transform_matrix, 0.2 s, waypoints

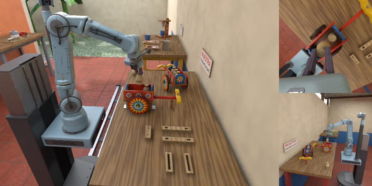R 447 113 242, 21 35 -91, 86 -50 0, 21. Base. Camera 520 -808 637, -8 86 -50, 100 8 -1
matrix: 0.459 0.864 0.206 0.447 0.789 -0.503 0.353 0.113 0.409 0.000 -0.912 0.242; gripper: 0.021
base: 0.000 0.000 0.000

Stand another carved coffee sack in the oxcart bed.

matrix: 0.466 0.864 0.190 0.447 0.789 -0.503 0.353 0.113 0.401 -0.014 -0.916 0.228; gripper: 0.000
